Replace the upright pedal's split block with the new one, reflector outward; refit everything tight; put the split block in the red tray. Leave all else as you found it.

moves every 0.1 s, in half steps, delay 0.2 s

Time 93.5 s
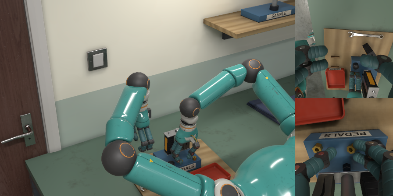C529 R533754586495599509410500456025t500480645i512522647m488522646e597679619 L492713549500600500456500590045t500532629i512470631m488470631e481673477

R500504500i500498500
R500510500
R500514500
R502518501
R503518502
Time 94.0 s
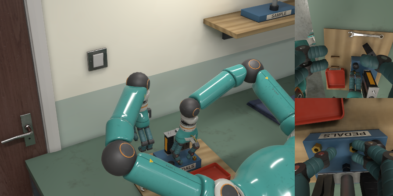C529 R533754586494599509410499456022t500480645i512520647m488519645e597679620 L492713549500600500456500590045t500532629i512470631m488470631e481673477

Rm500502502
Rm500503503
Rm500503504
hold
Rm500504504
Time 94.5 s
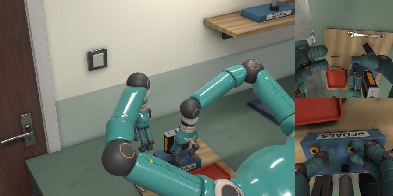C529 R532755586493599509410498456022t500480645i512520647m488518645e597680620 L492713549500600500456500590045t500532629i512470631m488470631e481673477

Rm500505504
Rm500505504
hold
Rm500506504
Rm500506504
Rm500507504
Rm500507505
Rm500508505
hold
Rm500509504
hold
Rm500510504
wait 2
R503516502m500511504
R503512502
R503506502m500511503
R502502501
